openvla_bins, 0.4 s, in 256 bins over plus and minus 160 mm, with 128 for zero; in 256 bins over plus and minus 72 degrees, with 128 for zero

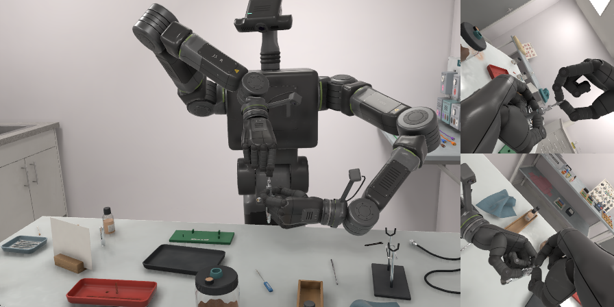R 86 55 971, 5 98 20, 5 20 -98, 0, tips 17 37 106, 19 53 108, 7 45 63, -10 43 55, -22 41 51. L 83 86 988, -71 -34 61, 69 -22 68, 0, tips 17 -36 106, 19 -55 108, 7 -45 62, -11 -43 55, -23 -42 51. Base. Camera 502, -4 -97 -24

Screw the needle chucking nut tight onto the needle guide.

129 127 129 130 170 140 0 128 129 129 128 127 128 128 128 128 128 128 128 128 128 128 129 128 128 128 128 128 0 128 128 128 128 128 128 128 128 128 128 128 128 128 128 128 128 128 128
